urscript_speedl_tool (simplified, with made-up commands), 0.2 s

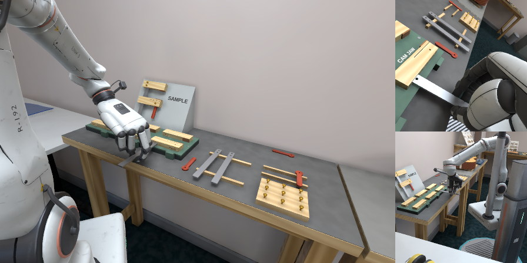R -189 356 558, 3 100 1, 89 -2 -46, 13, tips 21 50 176, 33 85 178, 9 85 177, -15 61 80, -31 59 72. Base. Camera 392, 3 42 91, 100 -6 0

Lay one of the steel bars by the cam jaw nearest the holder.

speedl(in_tool([0.094, -0.001, 0.003, 0.00, 0.00, 0.00]), a=5)
rq_move(255)
set_thumb([0.000, 0.000, 0.000])
set_index([0.000, 0.000, 0.000])
set_middle([0.000, 0.000, 0.000])
set_ring([0.000, 0.000, 0.000])
set_little([0.000, 0.000, 0.000])
set_base([0.000, 0.000, 0.00])
